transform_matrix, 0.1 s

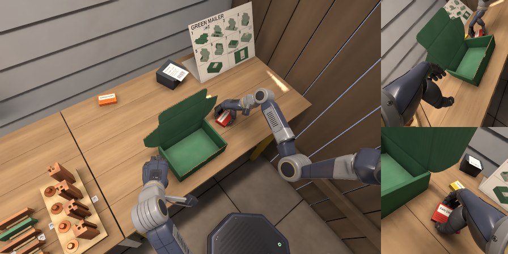R 599 -208 22, -6 25 -97, 97 23 0, 50, tips 16 13 124, 21 78 125, 4 78 125, -12 77 122, -28 76 109. L 528 214 174, 13 -11 -98, -74 65 -17, 62, tips 15 -9 124, 21 -85 126, 4 -86 125, -12 -86 121, -27 -88 109. Base. Camera 330 335 896, 33 -39 -86, -67 -74 7
right matrix: -0.226 0.972 -0.062 0.599 0.939 0.234 0.251 -0.208 0.258 -0.001 -0.966 0.022; gripper: 0.050; thumb: 0.016 0.013 0.124; index: 0.021 0.078 0.125; middle: 0.004 0.078 0.125; ring: -0.012 0.077 0.122; little: -0.028 0.076 0.109
left matrix: -0.656 -0.743 0.132 0.528 -0.755 0.646 -0.114 0.214 0.000 -0.174 -0.985 0.174; gripper: 0.062; thumb: 0.015 -0.009 0.124; index: 0.021 -0.085 0.126; middle: 0.004 -0.086 0.125; ring: -0.012 -0.086 0.121; little: -0.027 -0.088 0.109
base: 0.000 0.000 0.000

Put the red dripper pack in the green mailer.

right matrix: -0.226 0.972 -0.062 0.599 0.939 0.234 0.251 -0.208 0.258 -0.002 -0.966 0.029; gripper: 0.035; thumb: 0.016 0.028 0.123; index: 0.021 0.069 0.124; middle: 0.004 0.073 0.124; ring: -0.012 0.076 0.122; little: -0.028 0.075 0.109
left matrix: -0.656 -0.743 0.131 0.528 -0.755 0.646 -0.115 0.214 0.000 -0.174 -0.985 0.174; thumb: 0.015 -0.008 0.124
